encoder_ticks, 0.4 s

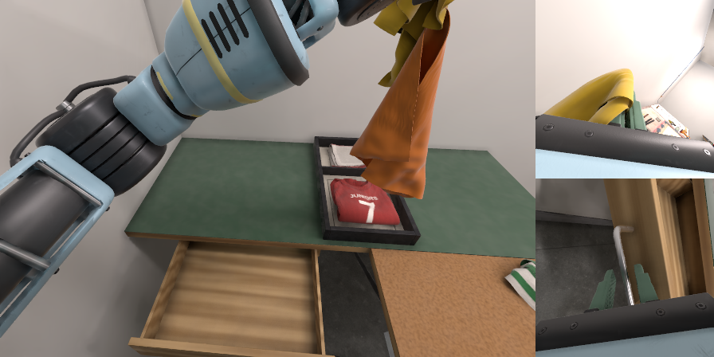R joints 26 10 -92 98 -42 -70 3, 234 95 727, 72 34 -60, 64 1 77, 30. L joints 108 -2 -59 83 25 -45 71, 555 -198 1429, 69 -72 9, -70 -62 36, 4. Torso joints 483. Base. Head 5 42. Camera 142 8 1411, 74 7 -67, 9 -100 0
2340,2163,996,3162,1572,1252,2080,30,3273,2020,1382,2994,2335,1535,2852,4,483,0,0,2048,2105,2526

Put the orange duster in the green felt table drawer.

2334,2167,1058,3262,1761,1185,1989,33,3287,2046,1394,3013,2371,1525,2835,0,483,0,0,2048,2104,2525
